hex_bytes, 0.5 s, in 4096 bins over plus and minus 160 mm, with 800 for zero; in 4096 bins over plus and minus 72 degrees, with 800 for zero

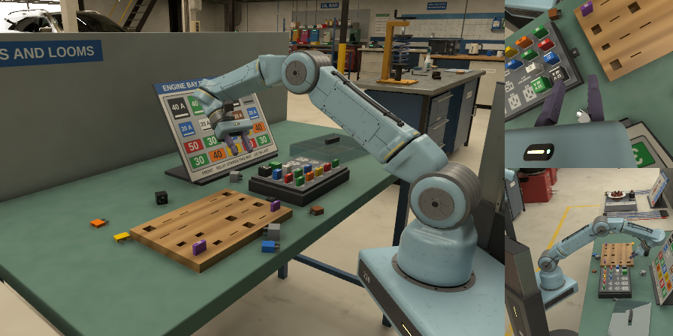R -43 309 1044, 41 66 -62, -83 0 -55, 36. Base. Camera 429, 0 33 95, 100 0 0

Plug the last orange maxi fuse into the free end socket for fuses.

77EE8C8376047659F1801800800800
